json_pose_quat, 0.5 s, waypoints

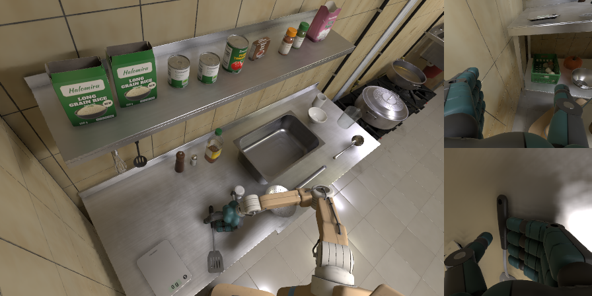R 357 -444 872, 40 11 -91, -88 -22 -42, 35, tips 0 -71 181, 43 -11 166, 14 -11 166, -14 -11 166, -43 -11 166. L 228 223 828, 79 -43 -43, -52 -84 -12, 156, tips 0 97 180, 43 -93 183, 14 -93 183, -14 -93 183, -43 -93 183. Camera 515 -16 2130, -7 -58 -81, -97 -15 18
{"right": {"position": [0.357, -0.444, 0.872], "rotation": [0.172, -0.769, 0.602, -0.127], "gripper": 0.035, "thumb": [0.000, -0.071, 0.181], "index": [0.043, -0.011, 0.166], "middle": [0.014, -0.011, 0.166], "ring": [-0.014, -0.011, 0.166], "little": [-0.043, -0.011, 0.166]}, "left": {"position": [0.228, 0.223, 0.828], "rotation": [0.094, 0.805, -0.263, 0.523], "gripper": 0.156, "thumb": [0.000, 0.097, 0.180], "index": [0.043, -0.093, 0.183], "middle": [0.014, -0.093, 0.183], "ring": [-0.014, -0.093, 0.183], "little": [-0.043, -0.093, 0.183]}}

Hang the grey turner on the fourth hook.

{"right": {"position": [0.361, -0.442, 0.860]}}
